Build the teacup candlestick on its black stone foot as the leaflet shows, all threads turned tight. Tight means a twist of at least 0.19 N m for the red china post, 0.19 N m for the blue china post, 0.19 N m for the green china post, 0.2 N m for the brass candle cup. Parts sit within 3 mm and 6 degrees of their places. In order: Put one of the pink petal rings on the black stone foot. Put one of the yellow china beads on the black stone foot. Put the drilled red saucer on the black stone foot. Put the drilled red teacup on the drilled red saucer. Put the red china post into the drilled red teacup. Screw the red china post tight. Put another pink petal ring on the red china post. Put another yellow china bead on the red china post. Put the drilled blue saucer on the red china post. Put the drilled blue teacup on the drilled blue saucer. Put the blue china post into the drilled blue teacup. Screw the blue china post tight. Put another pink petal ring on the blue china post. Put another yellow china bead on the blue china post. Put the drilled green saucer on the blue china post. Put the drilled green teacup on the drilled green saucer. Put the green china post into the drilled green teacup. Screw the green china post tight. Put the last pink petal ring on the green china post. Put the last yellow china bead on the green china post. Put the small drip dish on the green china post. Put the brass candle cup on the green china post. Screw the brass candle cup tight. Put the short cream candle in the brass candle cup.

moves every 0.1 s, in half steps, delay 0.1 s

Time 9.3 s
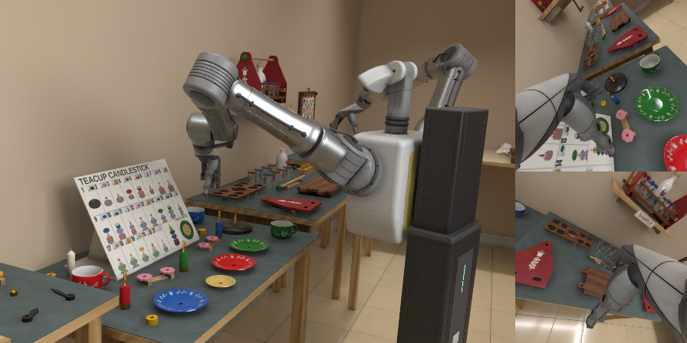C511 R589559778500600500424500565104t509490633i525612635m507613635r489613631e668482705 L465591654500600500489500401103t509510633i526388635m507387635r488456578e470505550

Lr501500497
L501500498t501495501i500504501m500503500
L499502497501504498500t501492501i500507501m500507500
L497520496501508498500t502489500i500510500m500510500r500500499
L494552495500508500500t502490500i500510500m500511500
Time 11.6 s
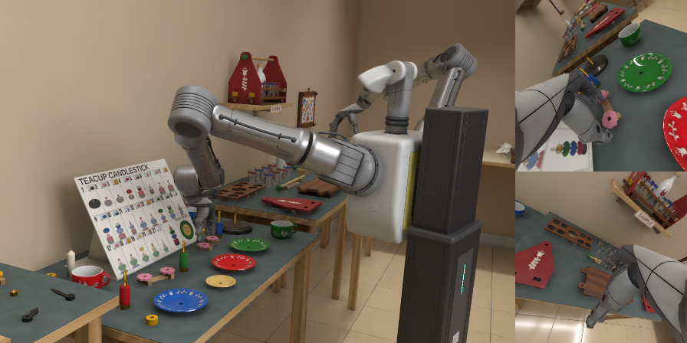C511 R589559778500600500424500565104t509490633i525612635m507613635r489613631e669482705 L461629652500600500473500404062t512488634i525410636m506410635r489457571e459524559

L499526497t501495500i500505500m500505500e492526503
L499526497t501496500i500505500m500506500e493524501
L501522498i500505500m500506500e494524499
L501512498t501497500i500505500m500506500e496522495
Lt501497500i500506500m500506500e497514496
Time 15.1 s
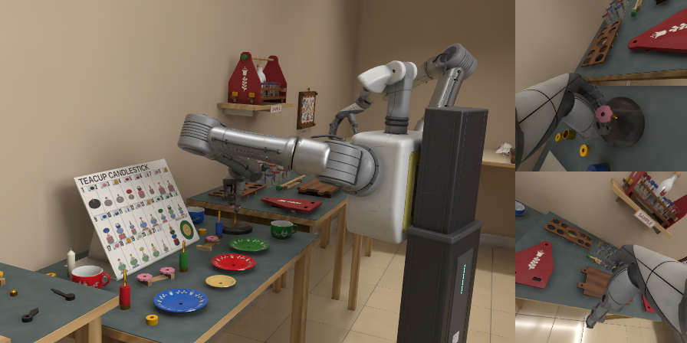C511 R589559778500600500424500565104t509490633i525612635m507613635r489613631e669482705 L483620711500600499531499405032t514476634i526427635m507427635r489453560e460544607

L499504502t501481496
Lt501481496
Lt501481496
Lt501481496
Lt501481495
L500498496t501481495
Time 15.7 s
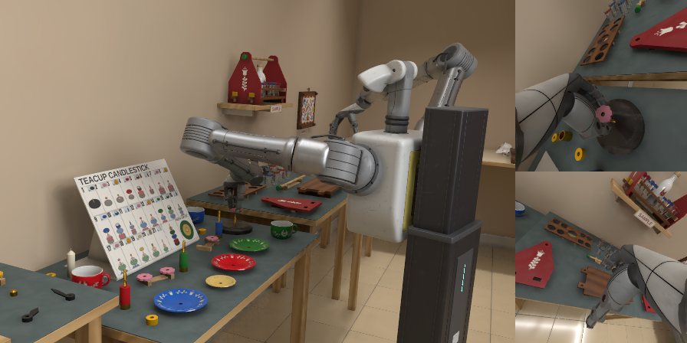C511 R589559778500600500424500565104t509490633i525612635m507613635r489613631e669482705 L483622713500600500534500406032t514476634i526427635m507427635r489453560e460546609

Lt501481495
L499498497t501481496
L499498497t501481496
Lt501481496
Lt501481495
L499500497t501481495
L500504496t501481495
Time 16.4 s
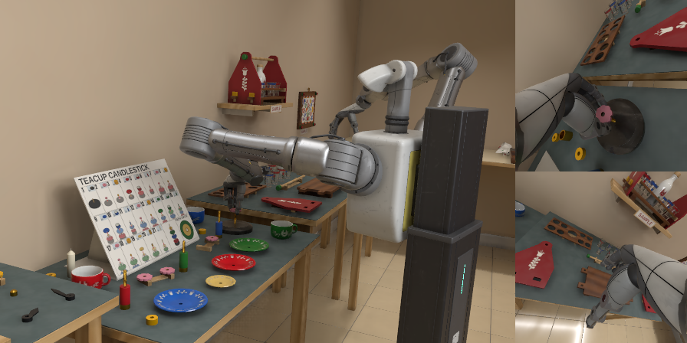C511 R589559778500600500424500565104t509490633i525612635m507613635r489613631e669482705 L483622713500600500534500406032t514476634i526427635m507427635r489453560e460546609

L502506496t501481496
L502508496t501481496
L501508498t501481496
L501506498t501481495
L501504498t501481495
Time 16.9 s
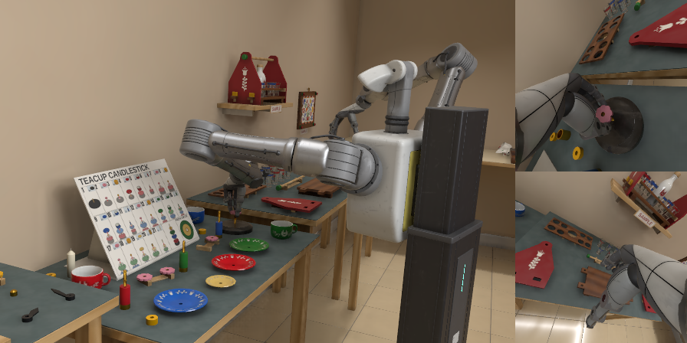C511 R589559778500600500424500565104t509490633i525612635m507613635r489613631e669482705 L483625712500600500534500406032t514476634i526427635m507427635r489453560e460547609

Lt501481495
Lt501481496
Lt501481496
Lt501481496
L499504497t501481495
L499518497t501481495
L499528497t501481495
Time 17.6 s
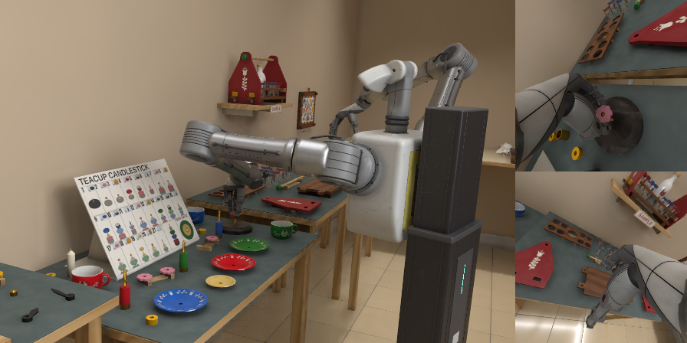C511 R589559778500600500424500565104t509490633i525612635m507613635r489613631e669482705 L483626713500600500534500406032t514476634i526427635m507427635r489453560e460548609

L501532498t501481495i499510497
L501524498t501481496
L502512496t501481496
Lt501481496
L499498497t501480495
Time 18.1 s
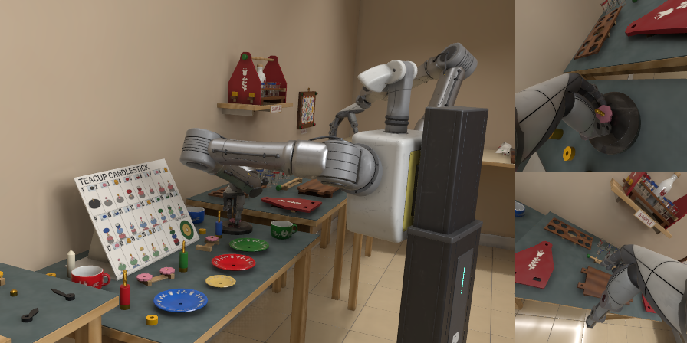C511 R589559778500600500424500565104t509490633i525612635m507613635r489613631e669482705 L483632713500600500534500406032t514476634i526427635m507427635r489453560e460554609

Lt501480495
Lt501490498i499505499m500505499
Lt500500501i500500501m500501500
Lt500501500i500499500m500499500
hold
Lt500500499i500499499m500499499
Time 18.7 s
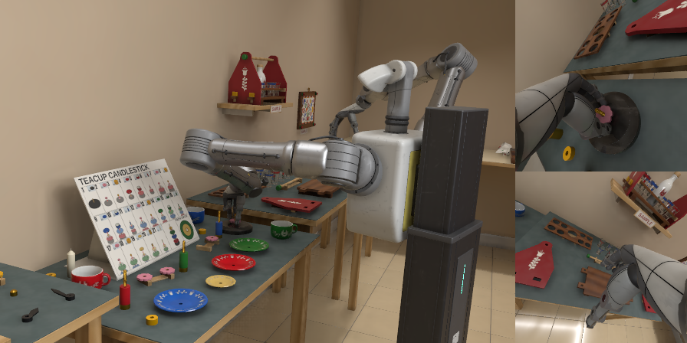C511 R589559778500600500424500565104t509490633i525612635m507613635r489613631e669482705 L483632713500600500534500406035t514478635i526426636m507426636r489453560e460554609

Lt500501500i500499500m500499500
L501488498t499504500i500494500m500495500
L501470498t499507500i500492500m500491500r500502505e503474504
L501448498500498500500t499504500e502454501
L500426496500496500500i499496500r500501506
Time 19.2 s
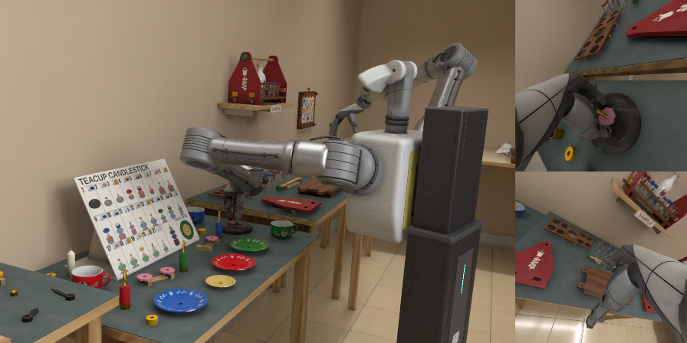C511 R589559778500600500424500565104t509490633i525612635m507613635r489613631e669482705 L483630713500600500534500406045t513481634i526420635m507420636r489454561e460551609

L497422496500490500500t500499500r500501506
L488438496500484500500r500501505
L477460497500478500500r500501504
L463474497500476500500r500501502
L445488494500472500500
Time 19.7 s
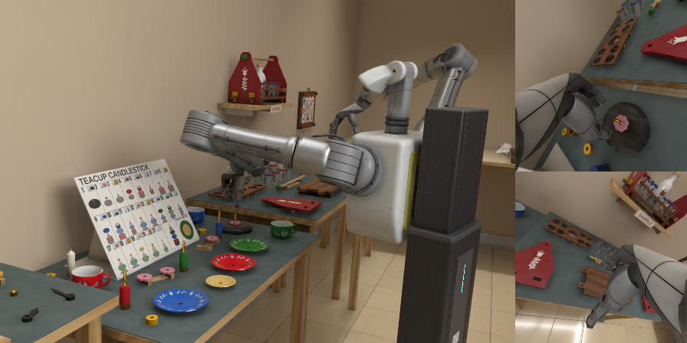C511 R589559778500600500424500565104t509490633i525612635m507613635r489613631e669482705 L481614712500600500545500410050t513483634i525416635m507416635r489456570e460540608

L424502490500468500500e499500497
L409512489500464500500
L404514489500462500500
L403516488500462500500
L402514490501462503500
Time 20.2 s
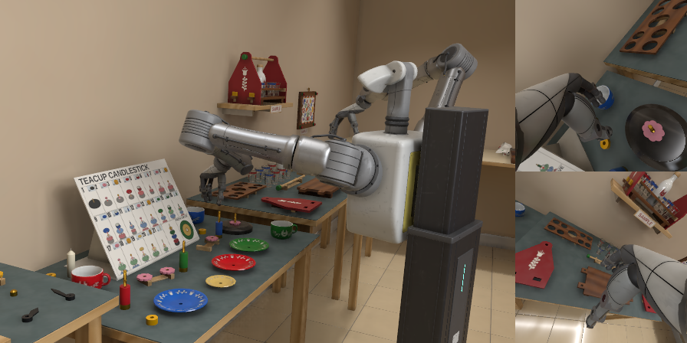C511 R589559778500600500424500565104t509490633i525612635m507613635r489613631e669482705 L461615711501600500569499428050t513483634i525416635m507416635r489457571e460541607

L402514490501462503500e503516515
L402516490499464502500
L408516491499464502500
L415522490501464503500
L430528491501466503500
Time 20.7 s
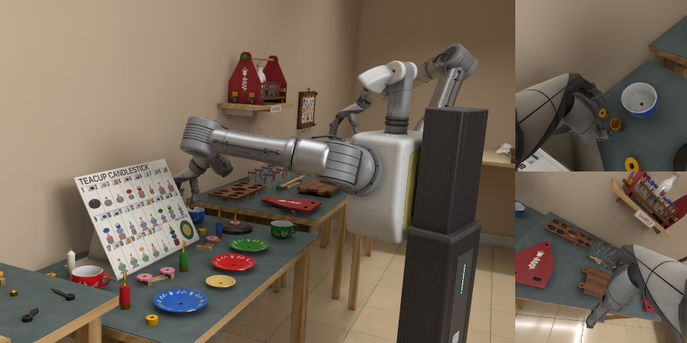C511 R589559778500600500424500565104t509490633i525612635m507613635r489613631e669482705 L435619709501600499589499455050t513483634i525416635m507416635r489457571e460546610

L450536492502470501500
L471538496502476501500
R502498496 L486536497501482503500e510526530
L496526498499488502500
hold
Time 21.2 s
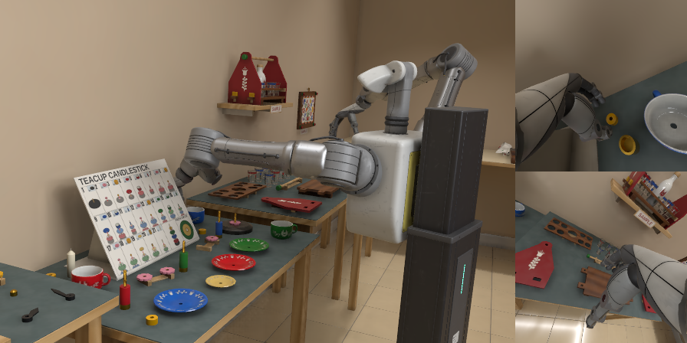C511 R589559778500600500424500565104t509490633i525612635m507613635r489613631e669482705 L423629708501600500598499478050t513483634i525416635m507416635r489457571e463553616

hold
hold
hold
L499508497t500498500i500501500m500502500
L501516498t501495500i500504500m500505500
L502524496t501495500m500505500
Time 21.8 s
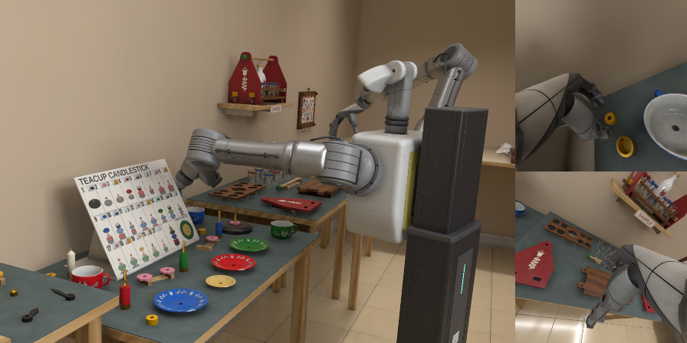C511 R589559778500600500424500565104t509490633i525612635m507613635r489613631e669482705 L423631708500600500598500481050t513482634i525416635m507416635r489457571e463554617

L502526496t501495500i500504500m500505500
L500526496t501496500i500504500m500505500
L499520497501500503500t501496500i500504500m500505500
L501510498t501496500i500504500m500505500
Lt501496500i500504500m500505500
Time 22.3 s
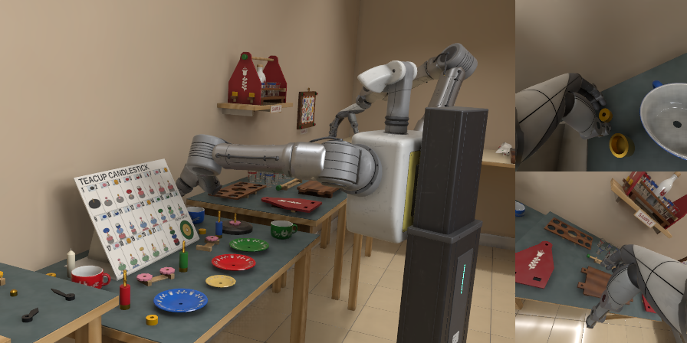C511 R589559778500600500424500565104t509490633i525612635m507613635r489613631e669482705 L423637708500600500598500481035t514475634i525423635m507424635r489457571e464559618

Lt501496500i500504500m500505500
Lt501496500i500504500m500505500
Lt501496500i500504500m500505500
Lt501496500i500504500m500505500
Lt500499500i500504500m500505500
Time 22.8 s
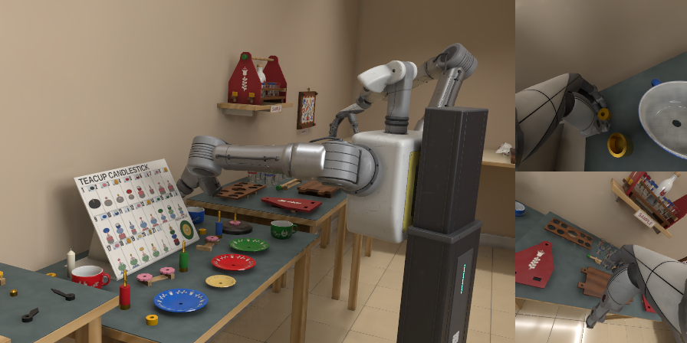C511 R589559778500600500424500565104t509490633i525612635m507613635r489613631e669482705 L423638708499600500598501481023t515470634i525429635m507432636r489457571e464559618

Lt500501500i500504500m500500499
Li500504500m500499499
Li500502500
Lt501491498i500502499m500505499r500500499
Lt502485496i499504498m500508498r500500497
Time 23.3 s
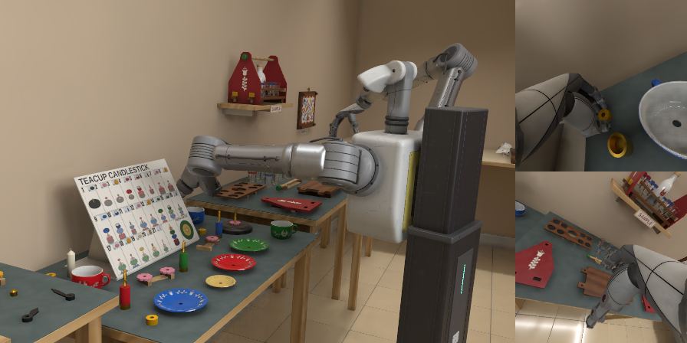C511 R589559778500600500424500565104t509490633i525612635m507613635r489613631e669482705 L423638708499600500598501481022t515471635i525433636m507432635r489457571e464559618

Lt501490498i500502499m500505499
Lt501490498i499504499m500505499r500500497
Lt501489498i499505499m499506498r500500497
Lt501487497i499506498r500500497
Lt501487496m499507497r500500497
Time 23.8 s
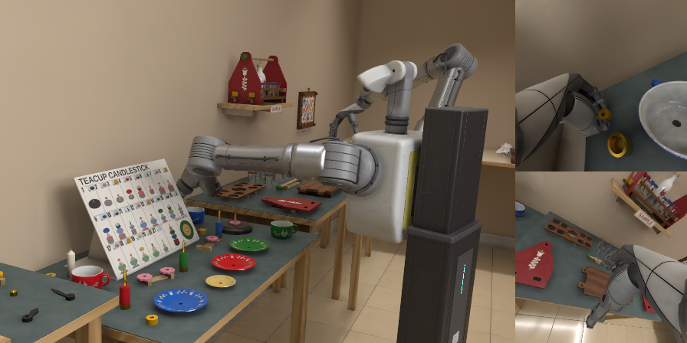C511 R589559778500600500424500565104t509490633i525612635m507613635r489613631e669482705 L423638708499600500598501481019t515469634i525433635m507434636r489457567e464559618

Lt501487496m500507497r500499497
Lt501487496i499506498r500499497
L501496498t501487496r500499497
L501482498t501486496i499507498
L505462498500504500500t501486496m500507497r500499498
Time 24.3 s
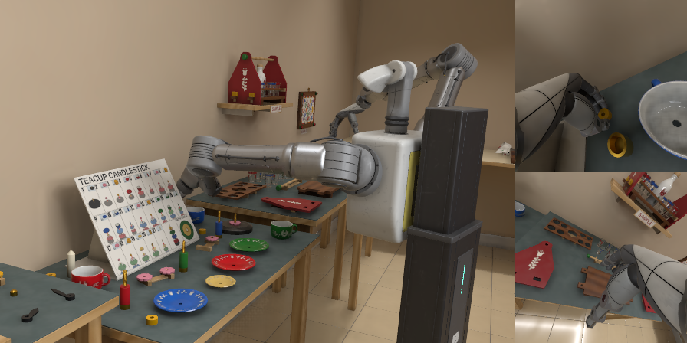C511 R589559778500600500424500565104t509490633i525612635m507613635r489613631e669482705 L423638708499600500598501481018t515468634i526433635m507435635r489456562e464559618

L519436503501506498500t501485496e494458495
L534420508501510498500t501485496m500508497r500498499e496446494
Re495500506 L554422517500512500500t501484496
L573436524500514500500t501483495i498508497m499509496
L591458529498518499500t501483495i498508498e510474516
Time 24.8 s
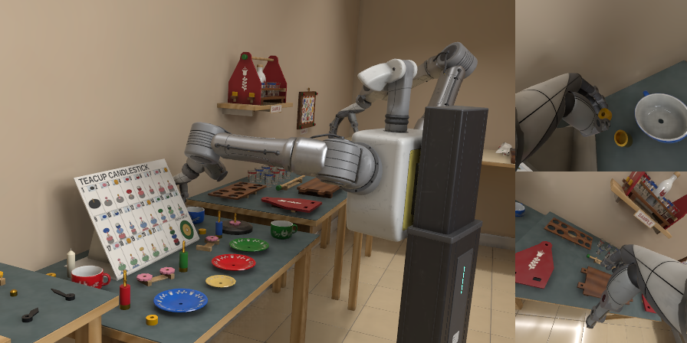C511 R589559778500600500424500565104t509490633i525612635m507613635r489613631e669481705 L430622710499600501597501474018t516468634i526433635m507435635r489454560e463549616

L600472529498520499500t501483495e512474520
L608486517499522497500t501483495e509482514
L608494504501524498500t501483495e503492504
L609496493501528498500t501483495e499494497
L608502486499528497500t501484495e500498500
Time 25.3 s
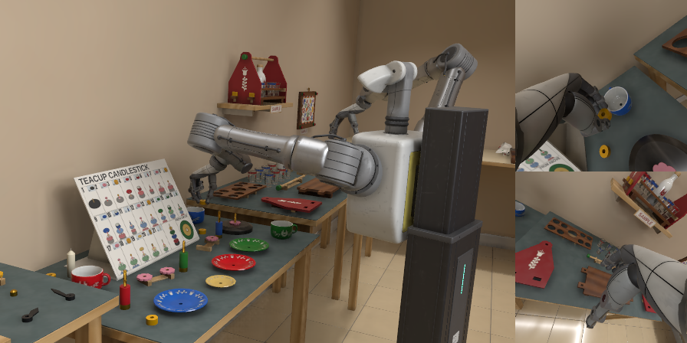C511 R589559778500600500424500565104t509490633i525612635m507613635r489613631e669482705 L456616716499600500590501457018t516468634i525433635m506435635r489453560e464543618

L605508484499528497500t501484495e500500500
L595514486499526497500t500484495e502506505
L568518490501520498500t500484495e502508505
L540520491501514498500t500484495e502512505
L517514493t500484495e498512499
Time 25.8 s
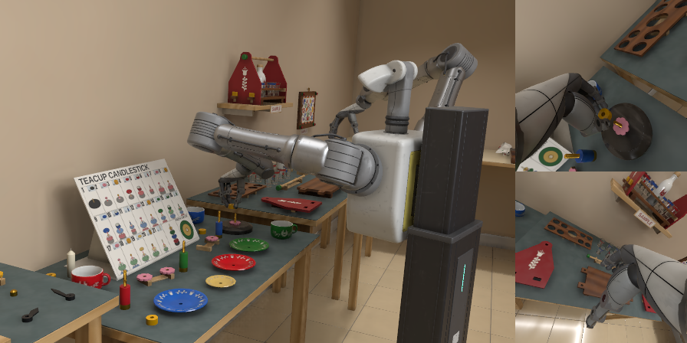C511 R589559778500600500424500565104t509490633i525612635m507613635r489613631e669482705 L481618713500600500578500437018t516468634i525433635m506435635r489453560e464543618

Lt500484495
Lt500484495
Lt500484495
L501498498500502500500t500484495
L501500498t500484495
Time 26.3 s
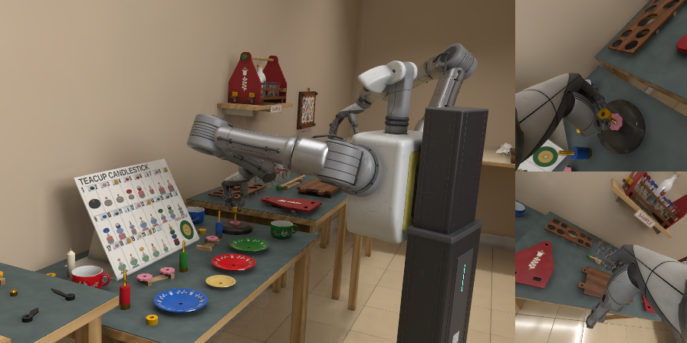C511 R589559778500600500424500565104t509490633i525612635m507613635r489613631e669482705 L483620712501600500576500435018t516468634i525433635m506435635r489453560e464544618

L499504497500500500500t500484495
L499506497t500484495
L501508498t499484495
L501510498t499484495
L501510498t499484495
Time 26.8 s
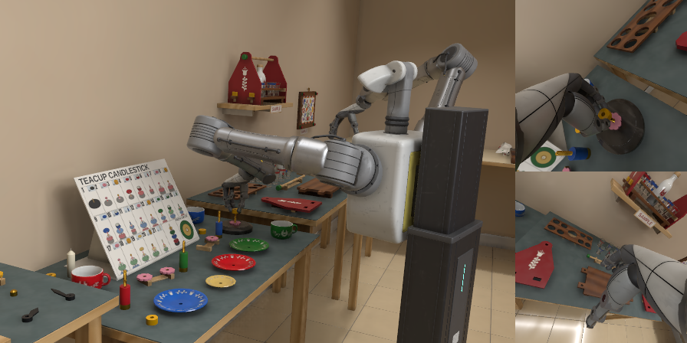C511 R589559778500600500424500565104t509490633i525612635m507613635r489613631e669482705 L483622713501600500575500434018t516468634i525433635m506435635r489453560e464545618

L501510498t499484495
L501510498t499484496
L499510497t499484496
L499508497t499484495
L501508498t499484495
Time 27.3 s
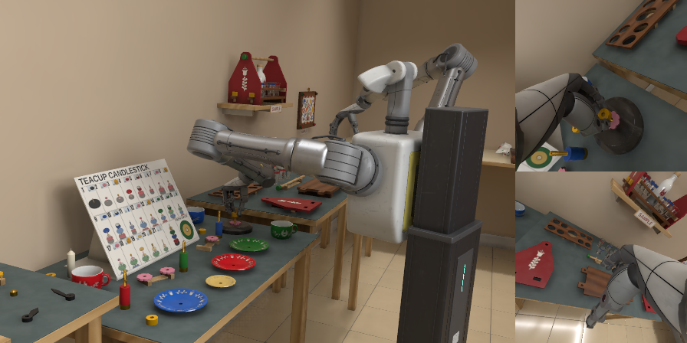C511 R589559778500600500424500565104t509490633i525612635m507613635r489613631e669482705 L483625713501600500575500434018t515468634i525433635m506435635r489453560e464547618

L501510498t499484495
L501510498t499484495i499508497
L499510497t499484495
L499510497t499484495
L499510497t499484495
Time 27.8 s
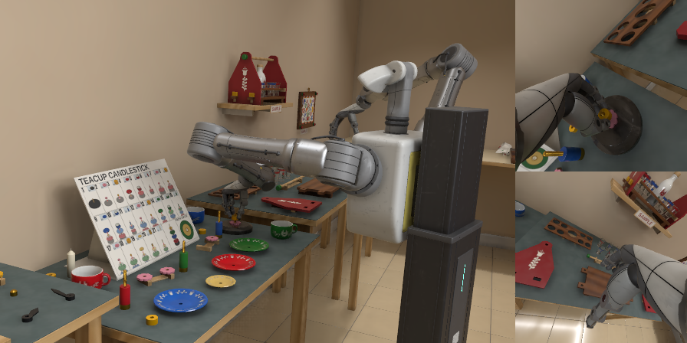C511 R589559778500600500424500565104t509490633i525612635m507613635r489613631e669482705 L483628713501600500575500434018t515468634i525433635m506435635r489453560e464550618

L502510496t498484495
L502508496t498483495
L499504497t498484495
Lt498484495
Lt498484495
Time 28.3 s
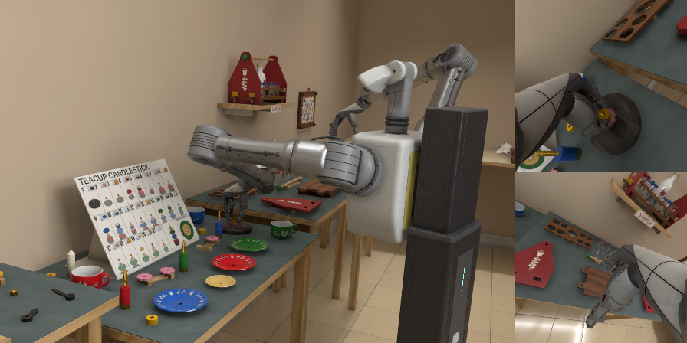C511 R589559778500600500424500565104t509490633i525612635m507613635r489613631e669482705 L483631713501600500575500434018t515469634i525434635m506435635r489453560e464552619

Lt498483495
Lt498487497i499505498m500506497
Lt499496499i500502499m500502499
Lt500501500i500499500m500499500
hold
Li500499500m500499500
Lt500501500i500499500m500499500
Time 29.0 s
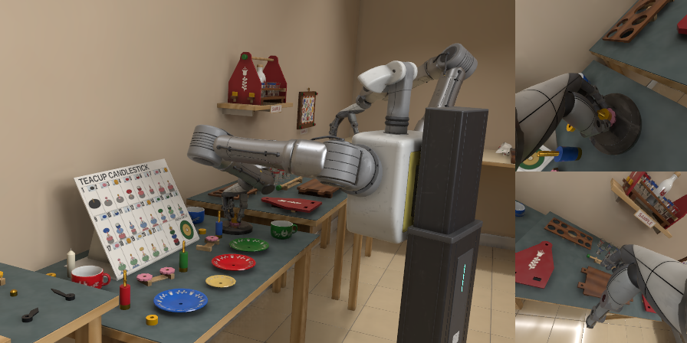C511 R589559778500600500424500565104t509490633i525612635m507613635r489613631e669482705 L483631713501600500575500434021t515471634i525432635m506434635r489453560e464552619

L501496498t500503500i500497500m500497500
L501480498t499507500i500493500m500490500r500501503
L501460498i500492500m500489500r500501506e502470501
L502436496500508500500t499503500r500501506e498450490
L501420494500518500500r500501506
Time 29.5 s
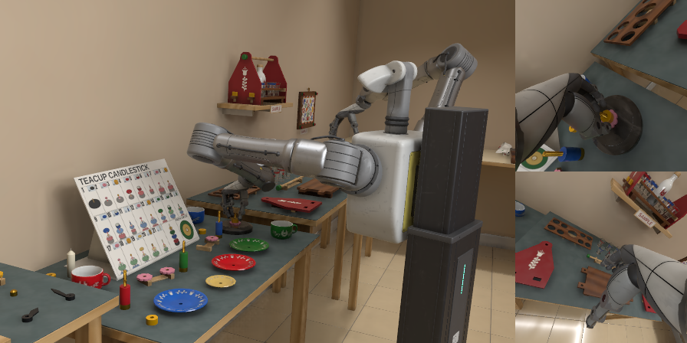C511 R589559778500600500424500565104t509490633i525612635m507613635r489613631e669482705 L483627713501600500576500434034t514476634i525426635m506425635r489454563e464549618

L498416490500526500500r500502505
L496422487500534500500r500502504
L493434478500536500500i500499501
L490446472500534500500r500500501e488460449
L490460468500532500500e490466450
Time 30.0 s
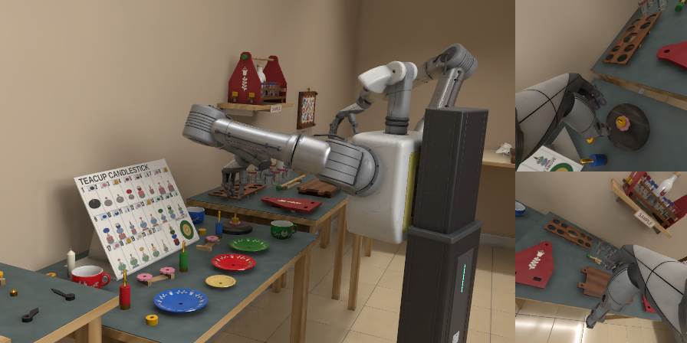C511 R589559778500600500424500565104t509490633i525612635m507613635r489613631e669482705 L482607710500600500557500418038t514477634i525423635m506422635r489457571e461536608

L488472462500530500500
L485486454499530497500
L480494443499532497500
L477508427500534500500
L473520417500536500500
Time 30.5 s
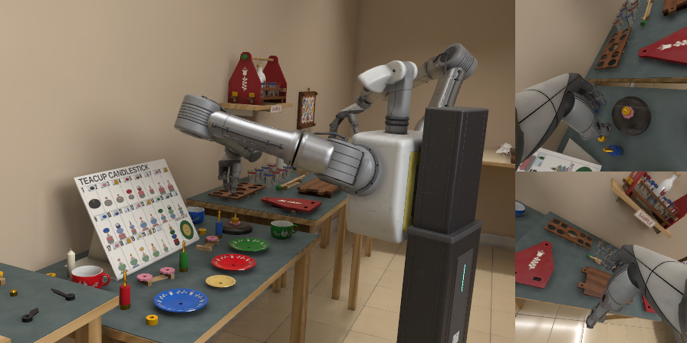C511 R589559778500600500424500565104t509490633i525612635m507613635r489613631e669482705 L479601700500600500531500405038t514477634i525422636m506422635r489456571e458530592

L476526411500536500500e495498414
L480526411500536500500e502486418
L486526410498538499500e505488424
L490526410498538499500e508486428
L496526408499538497500
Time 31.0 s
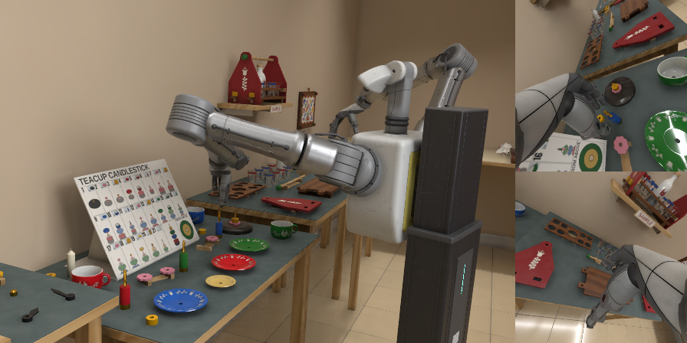C511 R589559778500600500424500565104t509490633i525612635m507613635r489613631e669482705 L473608677499600500498500400038t514477634i525422636m506422635r489456571e457529569

L500526408498538499500
L506526409498538499500
L510526411498536499500
L517528410498536499500
L521528410498538499500
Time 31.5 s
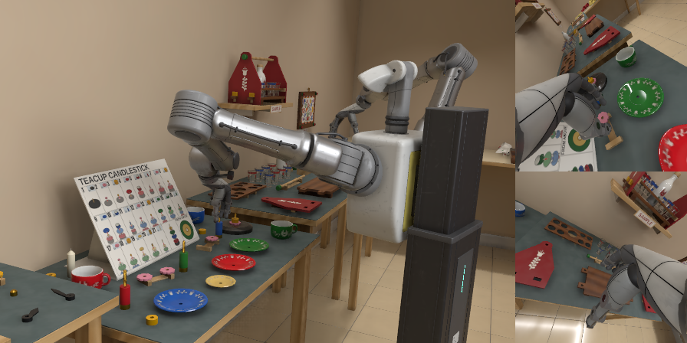C511 R589559778500600500424500565104t509490633i525612635m507613635r489613631e669482705 L473615654500600501464501407038t514477634i525422636m506422635r489456571e461526551

L527526413498538499500
L531526413498538499500
L533526414496538500500
L534526416496538498500e514510464
L532528424498536499500e511506479
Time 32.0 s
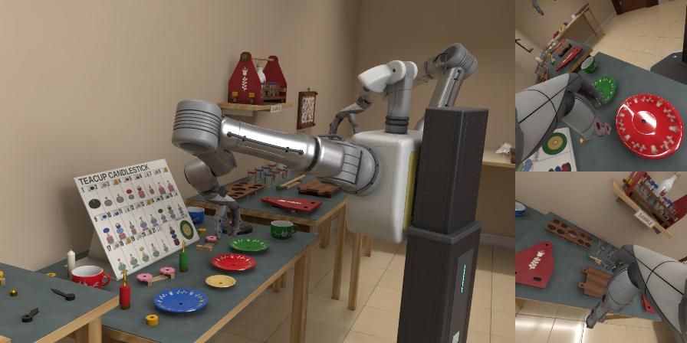C511 R589559778500600500424500565104t509490633i525612635m507613635r489613631e669482706 L480622631499600501435500424038t514477634i525422636m506422635r489456571e465530536

L529530434498534499500
L522526453496526498500
L514520473496518498500
L506512488
hold
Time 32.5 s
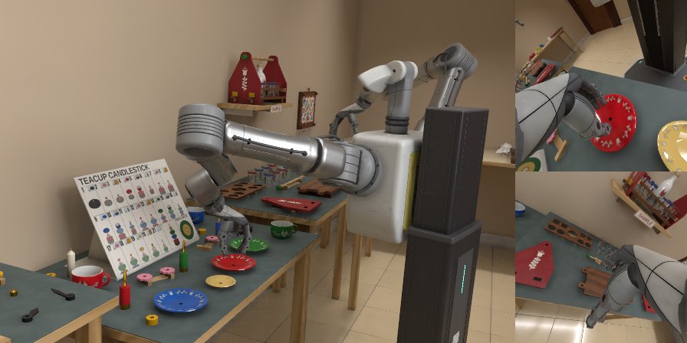C511 R589559778500600500424500565104t509490633i525612635m507613635r489613631e669482706 L486629616500600501418501443038t514477634i525422636m506422635r489456571e467532531

hold
hold
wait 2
L502500501
hold
hold
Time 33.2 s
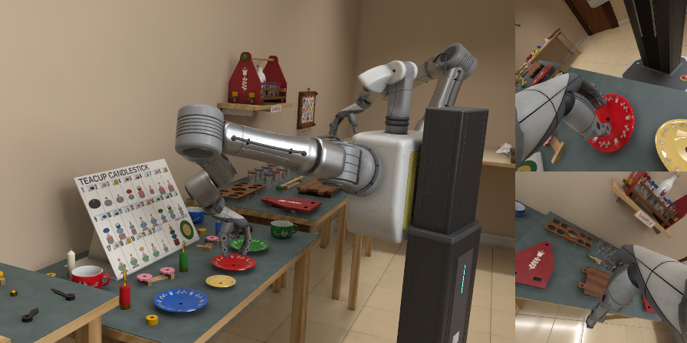C511 R589559778500600500424500565104t509490633i525612635m507613635r489613631e669482705 L486630616500600500417500444038t514477634i525422636m506422635r489456571e467532531

hold
Lt500502500i500496499
Lt497516501i501479498m501489500r500500506
Lt494537497i501458491m501470497r498491529
Lt493550488i499446480m500447485r496452549
Lt495544482i498461482m499452481r498410533
Lt497529482i499476484m499465480r500413508
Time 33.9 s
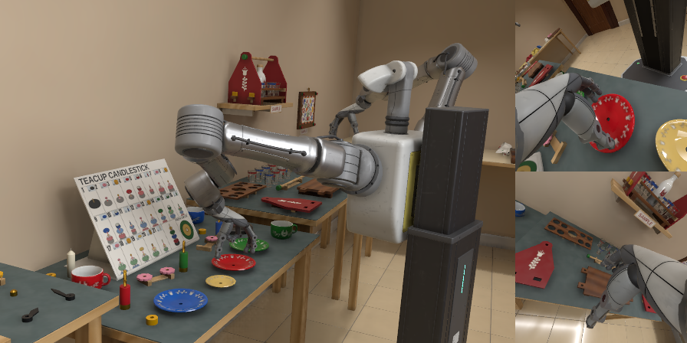C511 R589559778500600500424500565104t509490633i525612635m507613635r489613631e669482705 L486630616500600500417500444103t509510632i526382628m507392632r487447602e466532532

Lr503445488
Li500495496r502481490
Lr502494496
L500502500t500497502i500502503m500503504r501503503
L500512500500502500500i500505505m500505505r501504505
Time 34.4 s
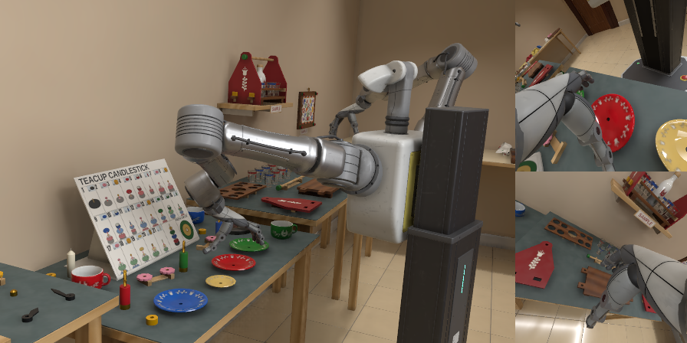C511 R589559778500600500424500565104t509490633i525612635m507613635r489613631e669482705 L486630616500600500417500444103t506539615i525358612m506357612r488358609e466532532

L501524498t500496503i500506505m500505505r500505505
L501532498499500497500t500498501i500502501m500501500
L501534498t499492505i500505502m500502500
L499532497499500497500t500499500i500501501m500502501
L499524497t499496503i500503502
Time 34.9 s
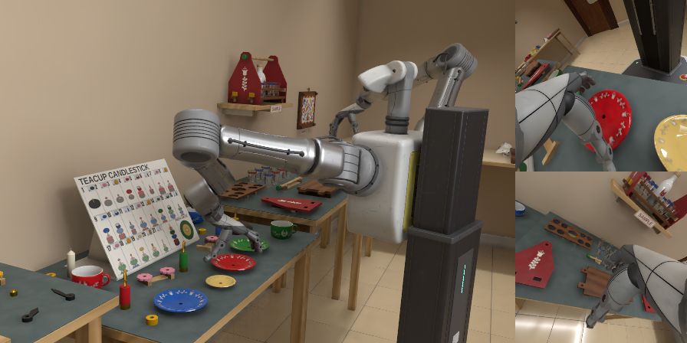C511 R589559778500600500424500565104t509490633i525612635m507613635r489613631e669482705 L486636616502600499417501444103t506534618i525363617m506362616r489363614e464536534

Lt500503498i500499501m500501502
Li500499500
L503498499
hold
Lt500497502i500503503m500502503r500503503
